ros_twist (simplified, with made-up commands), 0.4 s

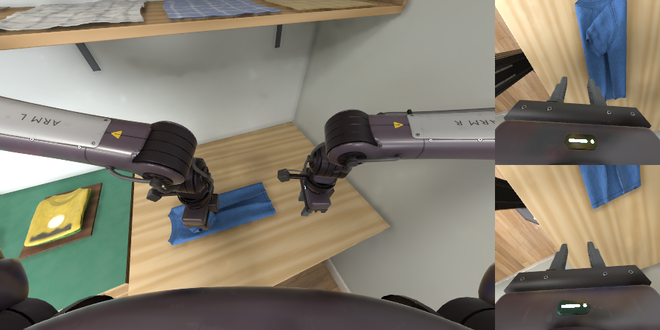R 362 -173 1020, 1 0 -100, 100 -3 1, 38. L 319 115 1029, 0 0 -100, 100 -3 0, 39. Base. Head 0 50. Camera 132 -1 1488, 64 0 -77, 0 -100 0

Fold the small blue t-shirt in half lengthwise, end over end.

right_twist: {linear: {x: 0.009, y: 0.026, z: -0.032}, angular: {x: 0.04, y: -0.05, z: -0.31}}
right_gripper: {position: 0.038}
left_twist: {linear: {x: 0.104, y: -0.025, z: -0.020}, angular: {x: 0.00, y: 0.01, z: -0.33}}
left_gripper: {position: 0.036}
cmd_vel: {linear: {x: -0.001, y: 0.000}, angular: {z: -0.001}}
head: {pan: 0.00, tilt: 0.00}
